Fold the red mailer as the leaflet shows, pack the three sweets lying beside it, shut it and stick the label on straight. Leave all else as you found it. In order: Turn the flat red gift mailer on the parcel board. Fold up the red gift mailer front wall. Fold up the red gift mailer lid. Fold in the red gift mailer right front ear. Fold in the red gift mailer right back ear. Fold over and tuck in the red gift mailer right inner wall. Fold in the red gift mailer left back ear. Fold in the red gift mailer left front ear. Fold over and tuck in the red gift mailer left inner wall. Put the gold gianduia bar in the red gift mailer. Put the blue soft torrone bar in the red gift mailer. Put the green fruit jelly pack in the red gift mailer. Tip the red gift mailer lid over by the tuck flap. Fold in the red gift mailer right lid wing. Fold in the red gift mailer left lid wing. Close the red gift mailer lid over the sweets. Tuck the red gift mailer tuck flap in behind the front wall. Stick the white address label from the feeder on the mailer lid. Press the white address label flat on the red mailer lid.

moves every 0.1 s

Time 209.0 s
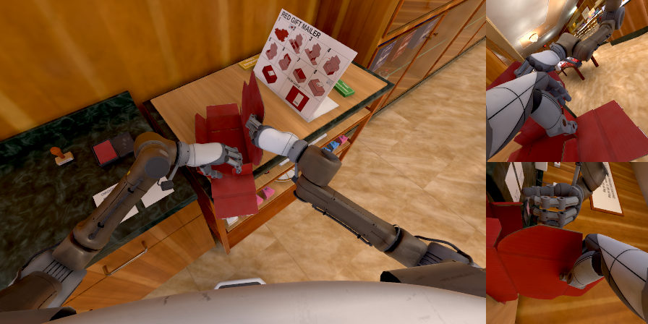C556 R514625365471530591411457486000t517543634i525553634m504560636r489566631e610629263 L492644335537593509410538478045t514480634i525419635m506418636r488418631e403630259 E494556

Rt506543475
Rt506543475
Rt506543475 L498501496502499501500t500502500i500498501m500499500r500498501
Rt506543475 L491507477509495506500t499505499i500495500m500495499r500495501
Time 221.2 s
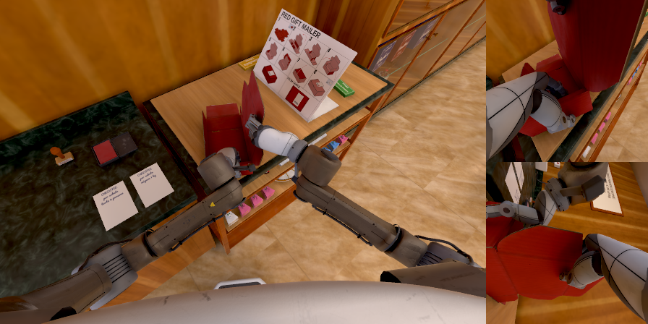C556 R514625365471530591411457486000t517543634i525553634m504560636r489566631e611629263 L499667351525597505516501401036t516466633i525419635m506408635r488400632e428637263 E494556

Rt506543475 L500500496t500495499i499506499m500502500
Rt506543475 L500500496t500495499i499507499m500503500
Rt506543475 L499499497t500494498i500508498m500503500r500501500
Rt506543475 L499499497t500494498i500508499m500503500
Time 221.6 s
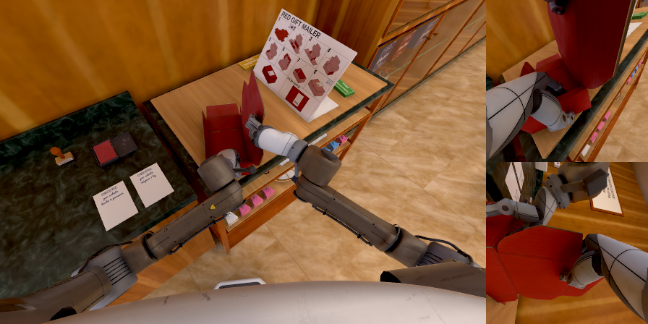C556 R514625365471530591411457486000t517543634i525553634m504560636r489566631e611629263 L500667350525597505516501401027t517460631i524423635m506411635r488401632e428637262 E494556

Rt506543475 L499500497t499494498i500508499m500503500r500502500
Rt506543475 L500500497t499494499i499507499m500503500
Rt506543475 Lt499494499i499508499m500503500r500502500
Rt506543475 L499499499t499493498i499508498m500503500r500502500
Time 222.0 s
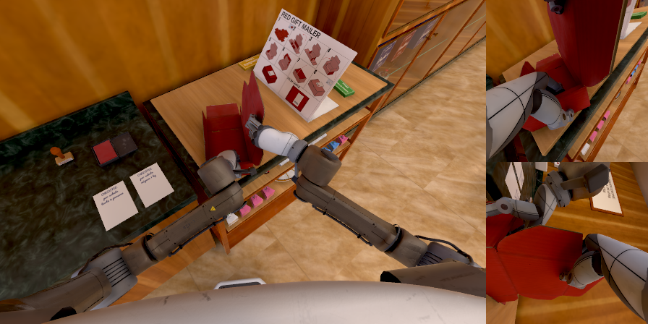C556 R514625365471530591411457486000t517543634i525553634m504560636r489566631e611629263 L500667349525597505516501401018t518455631i524427635m506415635r488403632e428637262 E494556

Rt506543475 Lt499492498i500509498m500504500r500502500
Rt506543475 Lt499491496i500510497m500504499r500503500
Rt506543475 Lt499490496i499511497m500504499
Rt506543475 Lt500489496i499512497r500503500
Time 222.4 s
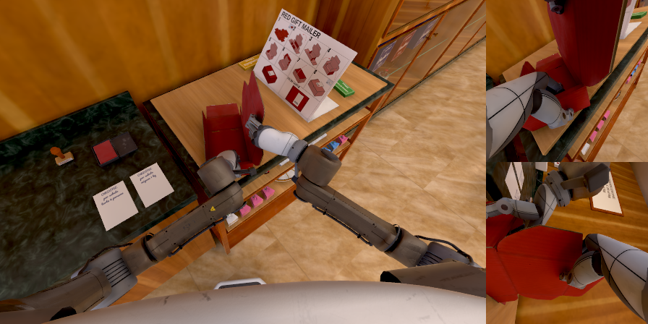C556 R514625365471530591411457486000t517543634i525553634m504560636r489566631e611629263 L500667348525597505516501401013t518454630i525429635m506420634r488406632e428638262 E494556

Rt506543475 L498499501t500488495i499512497m500502500r500503500
Rt506543475 Lt500486494i499513496m500502500r500504500e496498504
Rt506543475 Lt500485494i499513496m500503500r500504499
Rt506543475 Lt500483493i498513496r500504499
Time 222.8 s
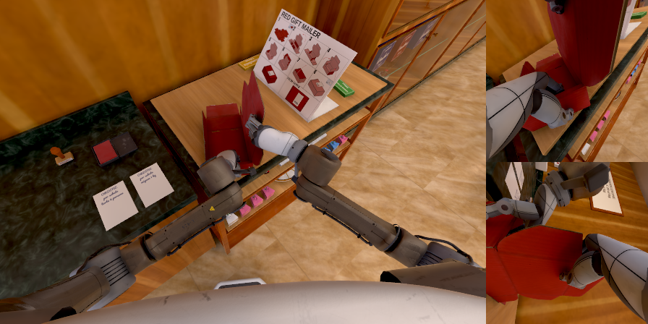C556 R514625365471530591411457486000t517543634i525553634m504560636r489566631e610629263 L500667349525597505516501401010t518453631i525432634m506422634r488411631e427637263 E494556

Rt506543475 Lt500482492i498513496m500502500r500504500
Rt506543475 Lt501480491i498513496m500503500r500504500
Rt506543475 L499499500t501479490i499515495m500503499r500504500
Rt506543475 L499499498t501478489m500503499r500505500
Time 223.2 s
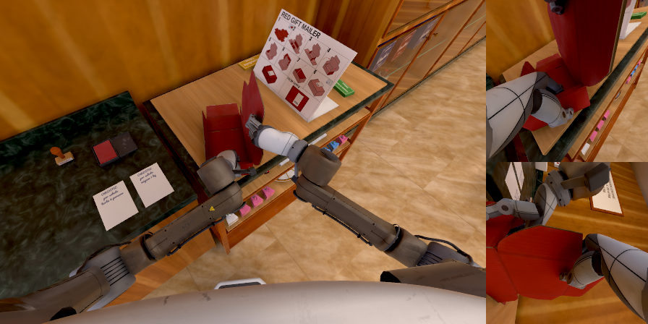C556 R514625365471530591411457486000t517543634i525553634m504560636r489566631e610629263 L500667348525597505516501401007t518452631i524432635m506426633r489416631e427637263 E494556

Rt506543475 L499499498t501477489i498517494m500502499r500505500
Rt506543475 L499499498t501477489i498519493m500502500r500505500
Rt506543475 L499499497t501477488i498521492m500502500r500505499
Rt506543475 L499499497t501476487i497523491m500503499r500505499
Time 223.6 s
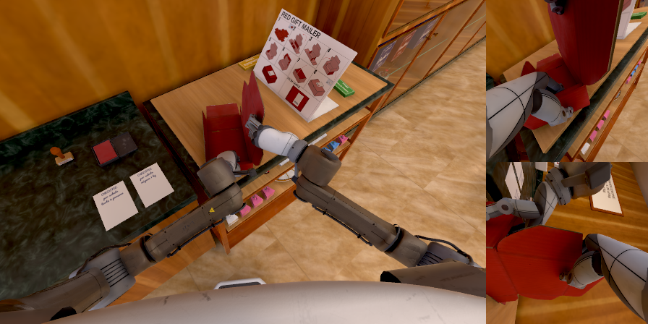C556 R514625365471530591411457486000t517543634i525553634m504560636r489566631e611629263 L500667347525597505516501401004t519449631i526430635m506428633r489422631e427637261 E494556

Rt506543475 L500499497t501476487i496525491r500504499
Rt506543475 L500499496t501475486i496526490m500504499r500503500
Rt506543475 Lt501475486r500503500
Rt506543475 Lt501475485i498529488m500506498r500503500
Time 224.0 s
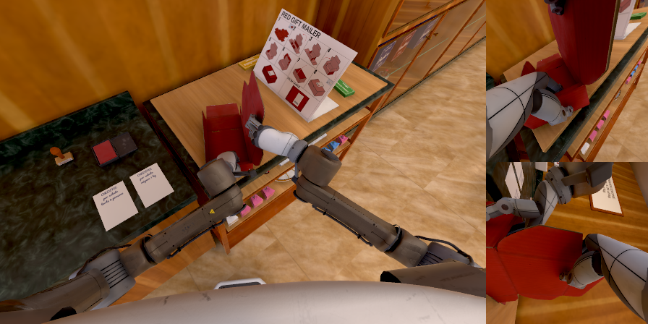C556 R514625365471530591411457486000t517543634i525553634m504560636r489566631e611629262 L500667347525597505516501401004t519448631i523429636m506427633r489426630e427638261 E494556

Rt506543475 Lt501473485i498530488r500504500
Rt506543475 Lt501472484m500507498
Rt506543475 Lt501471482r500504499
Rt506542476i495481489 L501500496499502499500t501470482i486527488m500505498r500504499
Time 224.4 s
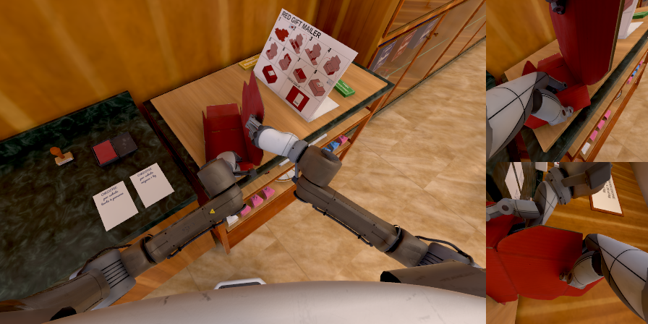C556 R514625364471530591411457485000t517543634i525553634m504560636r489566631e611629262 L499667347525597505517501401003t519449631i535431636m506429633r489428631e427638261 E494556

R499509500t504535482i496485492m502488494r500497499 L500500497500502494500t500477487i487524490m500502499r500503500
Rt503528488i497489495m502490496r500498500 L498501498500502488500t499485493i490521493m500501500r500502500
Rt502523491i498490496m501492496 L496501498500501484500t498490496i495518494m501500500r501502500
Rt502519493i499492497m500493497r500498500 L496502499500500483500t497494497i497516495m500499500
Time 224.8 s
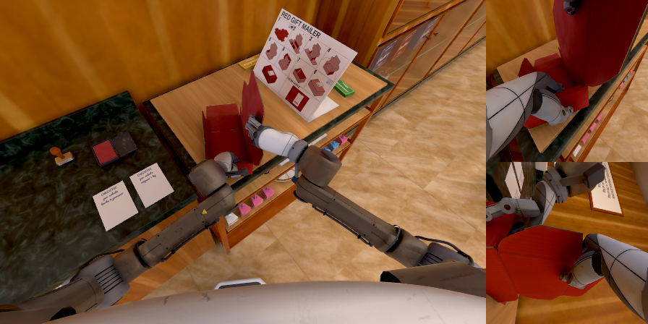C556 R514625365471530591411457486000t517543634i524555635m507560636r489566631e610629262 L500667347536593505516499401004t519449631i526429636m506428633r489428631e424638257 E494556

Rt502517494i499492497 L496502499500500484500t497495497i497515495m500499500r500501500
R499506500499500498500t501515494i499493497m499493497 L496502499501500484500t497496498i498514496m500498501
R500504500500500495500t501514495 L496501499502499485500t497496499i498513496m500498501
R500502500500500492500t501513495i499494497m499494497 L496501499502499486500t497496499m500498501r500499500
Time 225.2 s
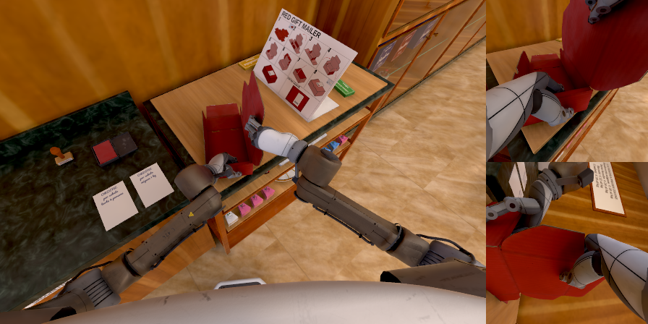C556 R514626365472531591409460485000t517543634i524556635m506560636r489566631e612627264 L500667348558581507515497401008t518453632i525431636m507425634r489429631e420639250 E494556

R501500500500500491500t501513495 L497502498502499487500t497494498
R501499500501500490500t501512496 L497504497502499487500t499493497i499509497r500501500
R500498500501500490500t501512496m500495498r500499500 L497506497501499488500t499493498r500501500
R500497500501500491500t501511496 L497509496500499489500t500492497i500507498
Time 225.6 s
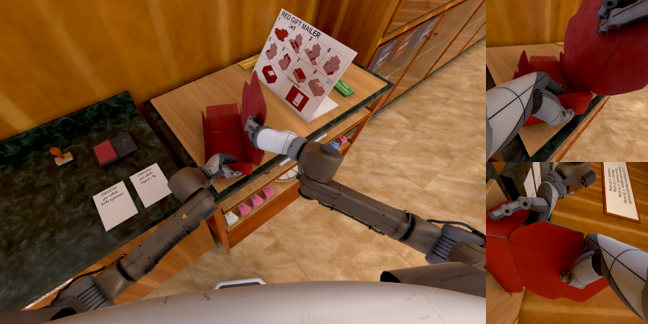C556 R515626365477533591405474485000t517543634i524557635m506559635r489564631e618620272 L499665348567574508514498401009t518455633i524433635m506425635r489429631e418639247 E494556

R500498501501500494500t501511496m500497499 L497511497t500492497
Rt501511496r500499500 L498513496500498491500t500492497
R499500500500500499500t501511496m500498499 L498514496t500492497
Rt501511496 L498515496t500492497
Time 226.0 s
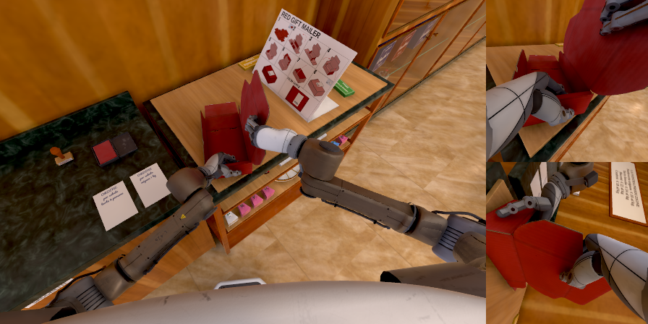C556 R515625365478533592403479485000t517543634i525557635m506558635r489563631e620617275 L499665348568573509514499401009t518454633i525433635m506425635r489429631e418639247 E494556

Rt501511496r500499500 L498515496499499490500
Rt501511496
Rt501511497i499491497
Rt501511497r500499500
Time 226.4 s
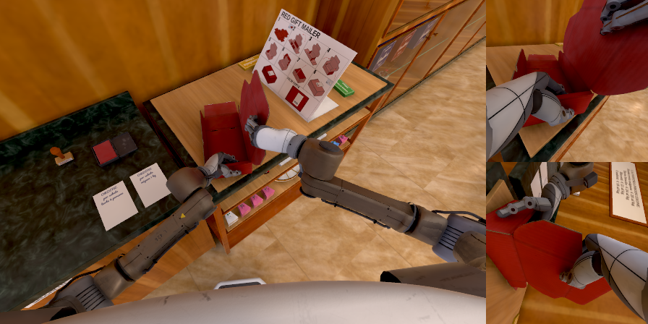C556 R515625365478533592403479485000t517543634i525557635m506558635r489562631e620617275 L499665349568573509514499401009t518454633i525433635m506425635r489429631e417639248 E494556

Rt501511497i498491497
Rt501511496m500499500
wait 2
R498499501
R496499501
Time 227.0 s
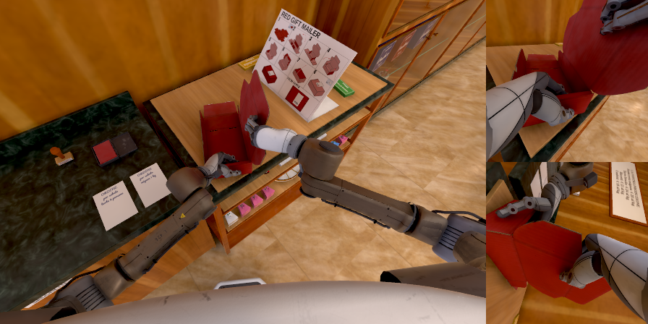C556 R515625365478533592403479485000t517543634i524557636m506559636r489562631e620617275 L499665349568573509514498401009t518454633i525433635m506425635r489429631e417639247 E494556

R496499501
L499514495
hold
hold
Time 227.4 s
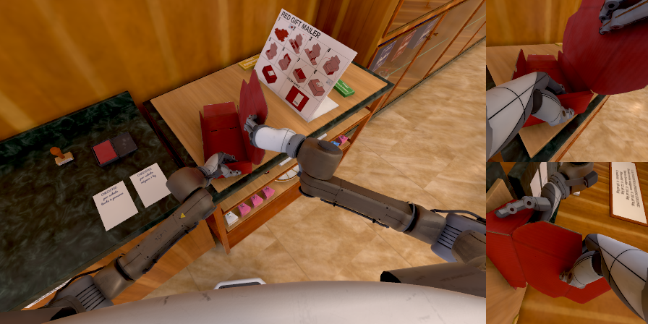C556 R514625365478533592403479485000t517543634i524557636m506559636r489562631e620617276 L499665349568573508514498401009t518454633i525433635m506425635r489429631e417639247 E494556

L499513495500498487500t500493498e499502485
L499512495501498483500t500494498i499507498
L498511495501499482500t500494498
L498512495500498481500t500494498
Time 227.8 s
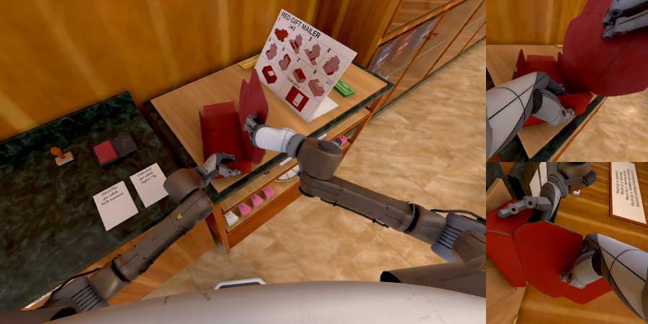C556 R514625366478533592403479485000t517543634i524557636m506559636r489562631e620617276 L499664349573568509514499401010t518455633i525433635m506425635r489429631e415639247 E494556

L499513495500498483500t500494498
Lt500494498
Lt500494498
hold
hold
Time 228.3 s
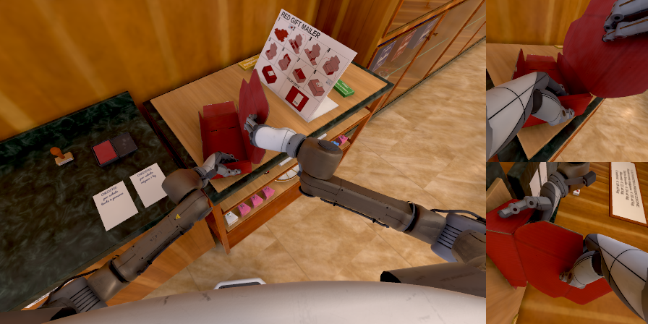C556 R514625366478533592403479485000t517543634i524557636m506559636r489562631e620617276 L499663349574566509514499401010t518455634i525433635m506425635r489429631e414638246 E494556

Rt502516494i498488495m500498499r500499500 L500514496499497493500t501490496i499509498m500501500r500501500
Rt502517493 L501513497498497499500t501487495i499511497m500502500
R498500500500500497500t502517493i498487494r500498499 L502510498498497501500t501487495
R499498500501499494500t502516494 L501507498498497504500t501487495r500501500
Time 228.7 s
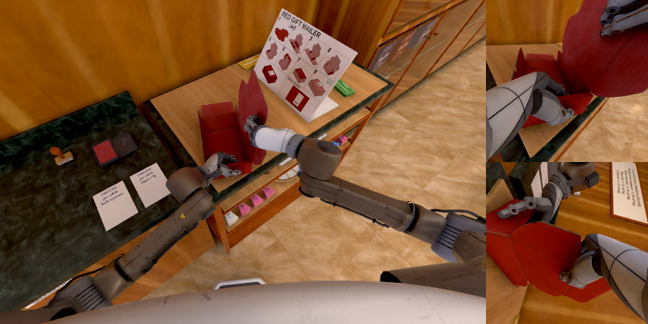C556 R515625365479534592403480485000t517543634i525557635m506559636r489560631e621616276 L499665349568572509516498401008t518454633i525433636m506426635r489430631e418639247 E494556

R499496499502498492500t502516494 L501505499498497508500t501487495
R499496498502498490500t502517494 L501504500498498510500t501487495
R499496498502498488500t502516494 L500504500498499506500t501487495i498512496r500501500
R499497499502498488500t502516494i496486494 Lt501487495
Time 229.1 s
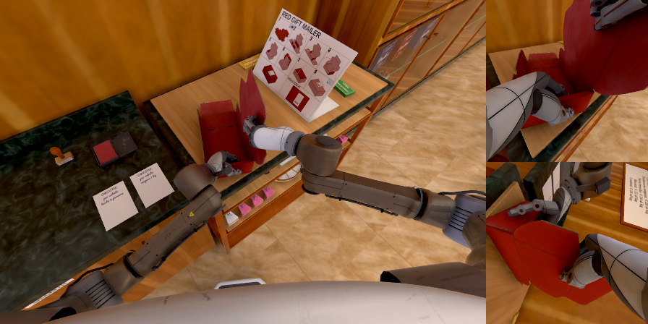C556 R515625365481534592402495482000t517544634i526558636m506559636r489559630e625607284 L499665349559580509519498402007t518453633i525433636m506426634r489430631e422640249 E494556

R499497500501499492500t502516494 Lt501488495
Rt502516494 Lt501488495
Rt502515494 Lt501488495r500502500
Rt502515494 L499505497499500501500t501488495
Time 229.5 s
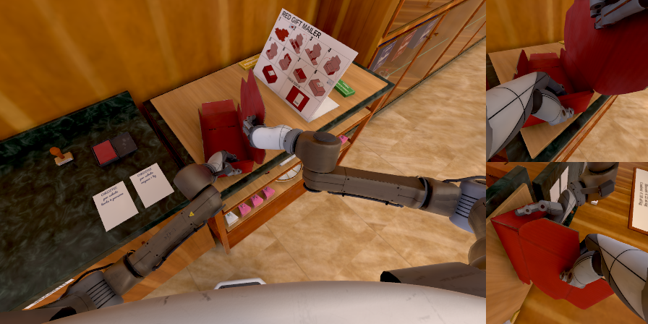C556 R515625365483535592402502481000t517544634i523559636m506558635r489559630e626603288 L500665349559580509519498402007t518453633i525432636m506426634r489430631e422640249 E494556

Rt501515494 Lt501488495
Rt501515494 Lt501488495r500503499
Rt501514495i499487495m500499500 Lt501489496i498511497
R500499499t501513495r500501500 L498506498499500499500t500491497
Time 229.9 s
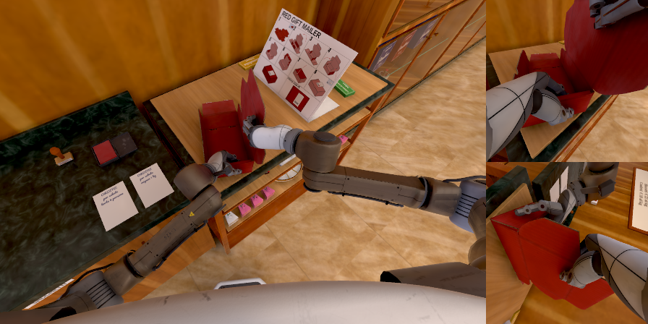C556 R515625365483535592402502481000t517544634i523559636m506559636r489559630e626603288 L500665349559580509519498402007t518453633i525432636m506426634r489430631e422640249 E494556

R500501498t501512496i499488495m501500500 L498507498499499498500t500492497i499510497r500502499
R500502498t501511496i499488495 L498507498500499498500t500492497
R500502499t501511496r500501501 L498506498500499497500t500492497m500499500r500501500
Rt501511496 L498507498500499495500t500492497
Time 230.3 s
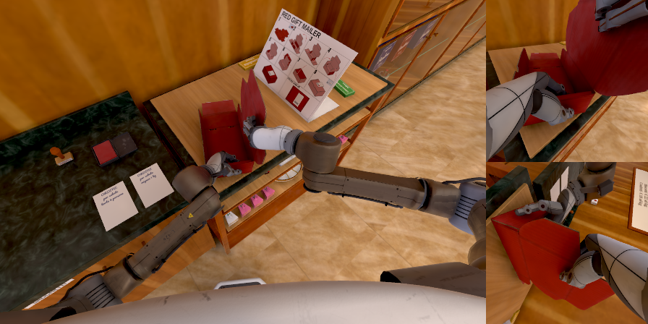C556 R515625365483534592402502481000t517543634i524558636m507559636r489561631e626604288 L500665349563577511520498402008t518453633i526433636m506426635r489430631e422640248 E494556

Rt502510497i499490496m499496498 L497508498500500493500t500492497
Rr500499500 L497508497501500492500t500492498i498509498
Ri498490496m499498499 L497509497501499491500
L497511497500499491500t500492497i498508498
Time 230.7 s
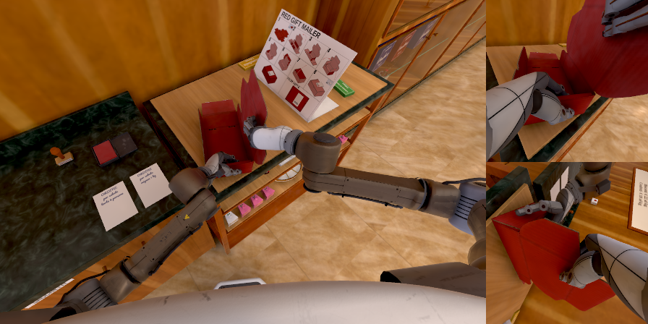C556 R515625365483534592402501481000t517542634i524558635m506557635r489560631e625604288 L499665350568572512519498402008t518454634i525433636m506426635r489431631e421640246 E494556

L497512497500499492500t501491496i499509497m500501500
L497513497500498492500
L498514497500498491500
R498501500 L498515497
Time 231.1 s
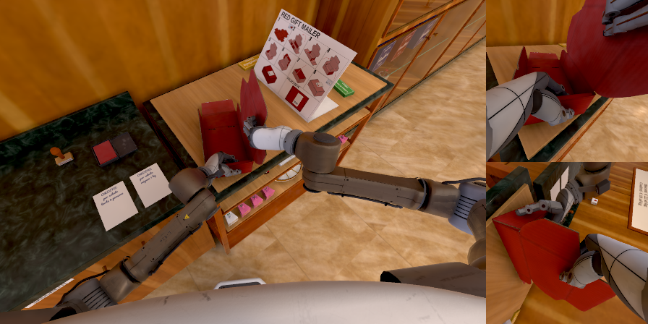C556 R515626366483534592402502481000t517542634i524558635m506557635r489560631e625604289 L499665350568573512519499402008t518454633i525434636m506426634r489431631e421640246 E494556

L498516497500499490500
Lt501491497
Lt501491497
Rt501511496i499490496r500499500 Lt501491497
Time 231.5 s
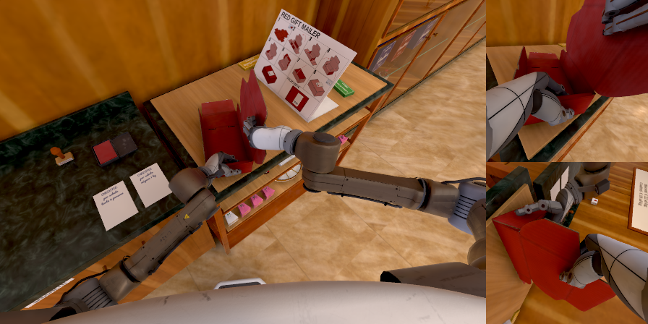C556 R515626366483534592402502481000t517542634i524558635m506557635r489560631e625604289 L499666350567573512519499402008t518454633i525434636m506426634r489431631e420640247 E494556

Rt501511496 Lt501491497
Rt501511496
Rt501512496
Rt501512496
Rt501512496m501500500e503492506
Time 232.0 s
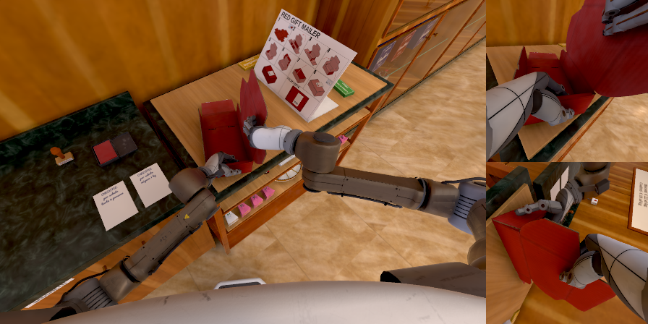C556 R515625366483534592402502481000t517542634i525558635m506557635r489559631e625604289 L499666350568573512519499402008t518455633i525434636m506426634r489431631e420640247 E494556

Rt501512496e505484512
Rt501512496e505480515
Rt501512496m499500500e505478516
Rt501512496e503483512
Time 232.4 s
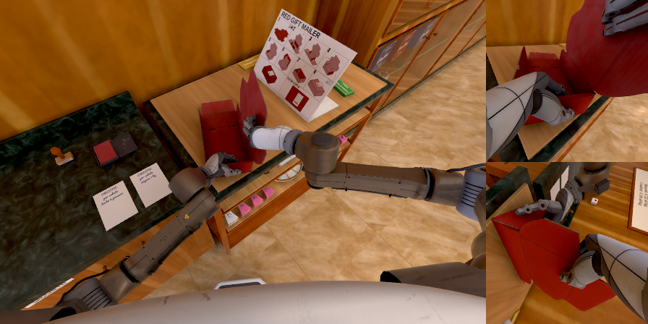C556 R515625366483534592402502482000t517542634i525558635m507557635r489559631e627596294 L499666350568573512519499402008t518455633i525434636m506426634r489431631e420640246 E494556

Rm499498499
hold
hold
R498500500
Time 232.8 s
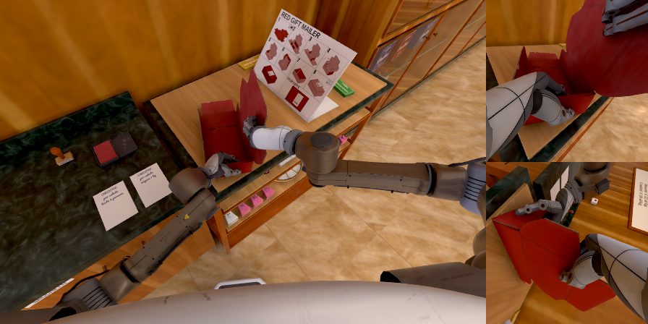C556 R515626366483534592402502481000t517542634i525558635m506557635r489559631e627595296 L499666350568573512519499402008t518455633i525434636m506426634r489431631e420640246 E494556

hold
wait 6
Rt502509497i499493497 L498513497t500493498i499506498
Rt501503499i499498499m500499500 L498512497t500498499i500502499
Rt500499500i500501500m500501500 L498511497t500501500i500499500r500499500
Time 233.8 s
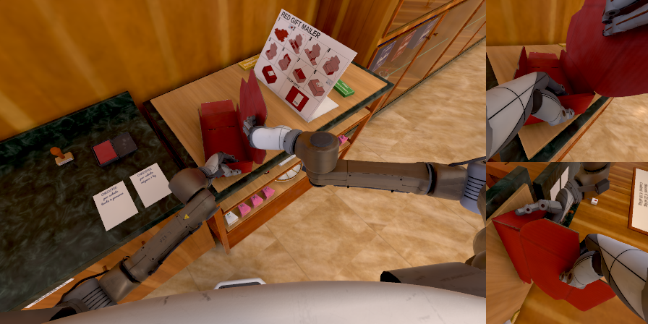C556 R515626366483535592402502481000t517542634i525559635m506557635r489559631e627595296 L499666350568572512519499402009t518455634i525433636m506426634r489431631e420640246 E494556

Rr500501500 L498509497m500499500
Rt500499500i500501500m500501500r500502500 L498508497t500501500i500499500m500498500r500498500
Rm500502500r500502500 L498507497i500499500m500498500
Rt500497500i500503500m500504500r500504500 L497504496t500503500i500497500m500496500r500497500
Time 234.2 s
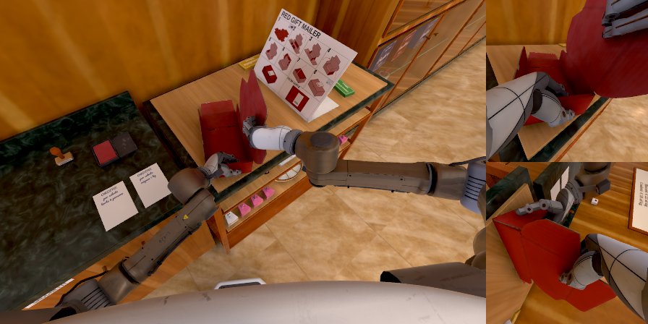C556 R515626365483535592402502481003t517540634i525560636m506559635r489561631e627594295 L499665350569571512519498402013t517457634i525431636m507424635r489429631e420640245 E494556

Rt499494500i500507500m500507500r500507500 L496500496t499509500i500494500m500493500r500494500
Rt499491500i500510500m500510501r500509500 L494489496t497516500i500492499m500490500r500491500
Rt498490500i500511500m500511501r500511500 L491475497t497518500i500491499m500489500r500489500
Rt498490500i500510500m500511500r500510500 L486463498501500497500t497516500i500491500m500489501r500489500
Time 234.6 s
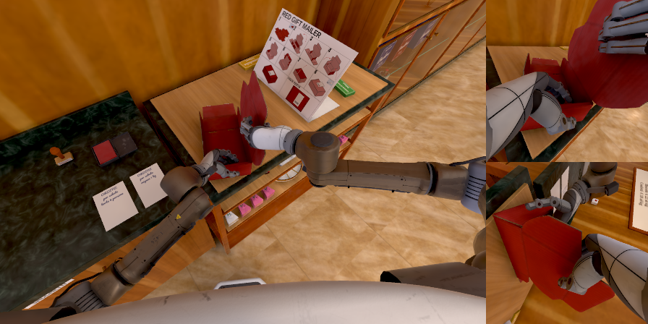C556 R515625365483535592402502481026t515530635i525572636m506571636r489573631e628594295 L497657348572568512520497402041t514475634i525421635m507412635r489418631e418640244 E494556

Rt499494500i500506500r500506500 L481458501501503500500t498513500i500490500m500489500r500489500e471486518
L475462508502507505500t498512500i500490500m500489500r500489500e458477531
L468468516504511509500t498511500i500490500m500489500r500490500
L462474522504514511500m500494500r500494500
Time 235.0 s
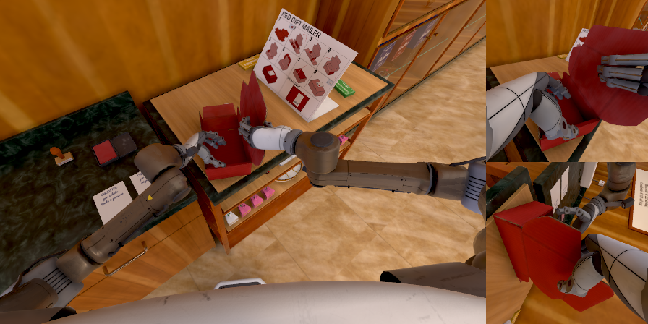C556 R515626365483535592402502481035t514525634i525576636m506576635r489577631e628594295 L485643353567574507508502400070t512490634i525409635m507398635r489404631e402631254 E494556

L459478525505516513500m500498500r500498500
L457481525505517515500m500502500r500501500
R500499498 L456484522505517515500r500502500
L454487520506518516500m500503500r500502500
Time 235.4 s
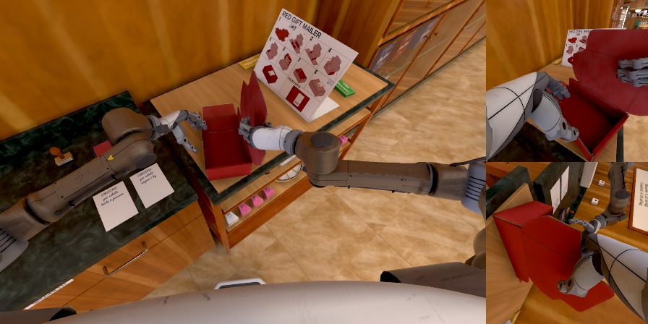C557 R515625365483535592402502481035t514525634i525576636m506576635r489577631e628594294 L466636363550587498481509402073t512492634i525407635m507399635r489404631e381608270 E494556

L454490517506519516500m500503500r500502500
L453491516506519516500m500503500
L456493514506517515500m500503500
L472495508504510510500m500503500
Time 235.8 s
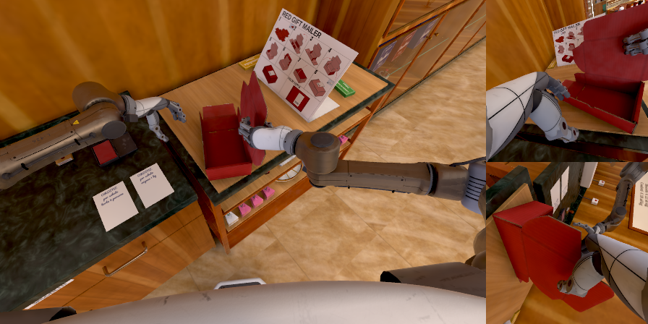C557 R515625365483535592402502481035t514525634i525576636m506576635r489577631e628594294 L448633369531595496457510410071t512492634i525407635m507402635r489406631e369585277 E494556

L490497501501504504500
Lm500503500
hold
L502500499
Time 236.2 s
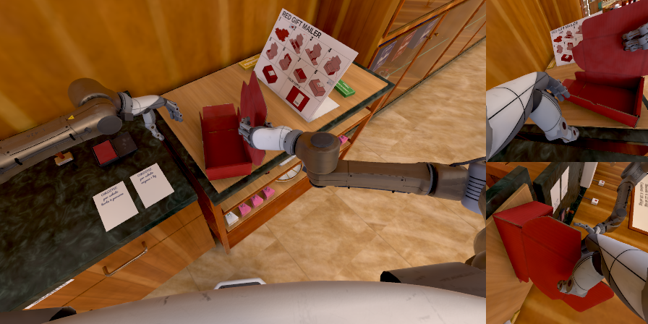C556 R515625365483535592402502481035t514525634i525576636m506576635r489577631e628594295 L445633370527596495453509412069t512492634i525407635m507406635r489406631e368582278 E494556

hold
R501499499 L501501499
R502499498 L502501498
L503500498
